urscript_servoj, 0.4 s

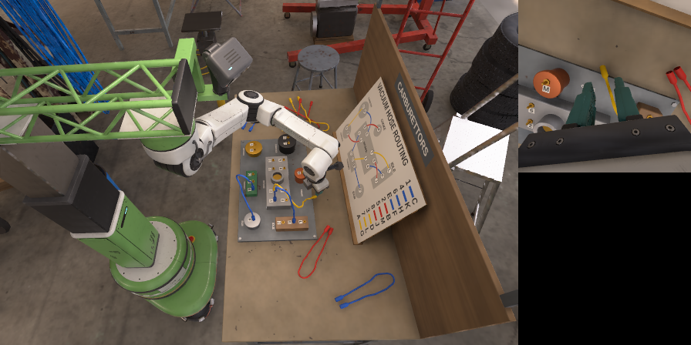R joints -66 70 97 108 -59 -91 108, 750 86 109, 11 15 -98, 49 -87 -8, 30. Torso joints 483. Base. Camera 592 -495 1125, -5 55 -84, 100 0 -7
servoj([-1.1464, 1.2292, 1.6911, 1.8891, -1.0275, -1.5902, 1.8765])
rq_move(173)
set_torso([0.483])
set_base([0.000, 0.000, 0.0000])

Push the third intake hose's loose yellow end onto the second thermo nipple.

servoj([-1.0818, 1.2047, 1.7291, 1.8528, -0.9288, -1.6455, 1.7193])
set_base([0.000, 0.000, 0.0001])
